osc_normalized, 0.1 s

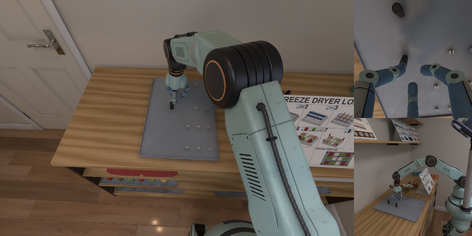R 556 309 96, 1 0 -100, -53 -85 -1, 30, tips 0 -23 146, 20 12 146, -20 11 146. Base. Camera 39 221 698, 55 9 -83, 16 -99 0

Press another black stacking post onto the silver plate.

[0.003, 0.026, -0.049, 0.000, 0.000, 0.000, 0.58, 0.000, 0.000, 0.000, 0.000, 0.000, 0.000, 0.000, 0.000, 0.000, 0.000, 0.000, 0.000]
